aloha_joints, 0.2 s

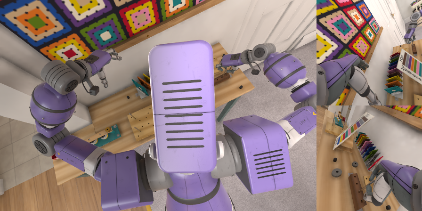R joints 55 69 -32 97 101 -60 -49, 480 -310 96, 4 6 -100, 52 85 7, 6, tips 18 32 106, 18 63 108, 6 43 74, -10 40 66. L joints 107 60 -34 123 -92 94 -159, 441 197 406, 17 0 -98, -81 58 -14, 96, tips 15 12 123, 21 -106 124, 4 -106 125, -13 -107 122. Torso joints 425. Base. Camera 59 5 926, 36 8 -93, -19 -97 -16
[1.871, 1.052, -0.596, 2.142, -1.601, 1.635, -2.767, 1.00, 0.015, 0.012, 0.123, 0.021, -0.106, 0.124, 0.004, -0.106, 0.125, -0.013, -0.107, 0.122, 0.958, 1.212, -0.560, 1.698, 1.769, -1.049, -0.856, 0.07, 0.018, 0.032, 0.106, 0.018, 0.063, 0.108, 0.006, 0.043, 0.074, -0.010, 0.040, 0.066, 0.425, 0.000, 0.000, 0.000]

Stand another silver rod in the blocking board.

[1.871, 1.053, -0.596, 2.142, -1.601, 1.635, -2.767, 1.00, 0.015, 0.012, 0.123, 0.021, -0.106, 0.124, 0.004, -0.106, 0.125, -0.013, -0.107, 0.122, 0.959, 1.213, -0.560, 1.698, 1.769, -1.049, -0.855, 0.00, 0.018, 0.036, 0.106, 0.019, 0.058, 0.108, 0.006, 0.044, 0.074, -0.010, 0.040, 0.065, 0.425, 0.000, 0.000, 0.000]
